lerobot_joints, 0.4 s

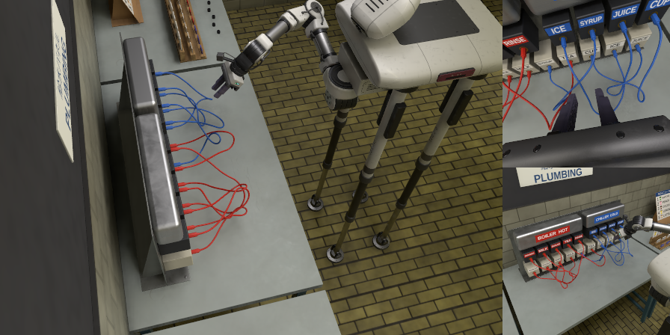R joints 91 107 -68 128 -92 67 47, 697 -131 282, 64 -2 -77, -1 -100 1, 30. Torso joints 663. Base. Camera 936 1148 1640, -17 -55 -82, -97 25 3
{"j1.pos": 90.9, "j2.pos": 107.2, "j3.pos": -68.2, "j4.pos": 127.9, "j5.pos": -91.6, "j6.pos": 67.3, "j7.pos": 46.7, "grip.pos": 28, "t1.pos": 663.4, "forward.pos": 0.0, "left.pos": 0.0, "turn_left.pos": 0.0}

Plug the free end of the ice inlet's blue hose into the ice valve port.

{"j1.pos": 105.4, "j2.pos": 102.9, "j3.pos": -56.6, "j4.pos": 135.0, "j5.pos": -81.5, "j6.pos": 71.6, "j7.pos": 38.6, "grip.pos": 28, "t1.pos": 663.4, "forward.pos": 0.0, "left.pos": 0.0, "turn_left.pos": 0.0}
